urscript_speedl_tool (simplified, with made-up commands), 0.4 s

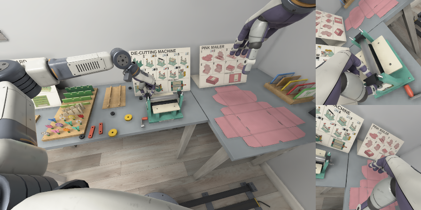R 232 136 308, 0 100 0, 23 0 97, 96, tips 15 -12 123, 21 106 124, 4 106 125, -13 107 122, -28 104 102. L -52 387 445, -5 100 1, -97 -4 -24, 8, tips 16 -29 124, 17 -60 125, 7 -45 63, -10 -43 56, -22 -42 51. Base. Camera 541, 0 72 69, 100 0 0

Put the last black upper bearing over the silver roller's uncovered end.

right: speedl(in_tool([0.000, 0.000, 0.000, 0.00, 0.00, 0.00]), a=5)
right: rq_move(0)
right: set_thumb([0.000, 0.000, 0.000])
right: set_index([0.000, 0.000, 0.000])
right: set_middle([0.000, 0.000, 0.000])
right: set_ring([0.000, 0.000, 0.000])
right: set_little([0.000, 0.000, 0.000])
left: speedl(in_tool([0.001, -0.002, 0.020, 0.08, 0.02, 0.00]), a=5)
left: rq_move(255)
left: set_thumb([0.000, 0.000, 0.000])
left: set_index([0.000, 0.000, 0.000])
left: set_middle([0.000, 0.000, 0.000])
left: set_ring([0.000, 0.000, 0.000])
left: set_little([0.000, 0.000, 0.000])
set_base([0.000, 0.000, 0.000])
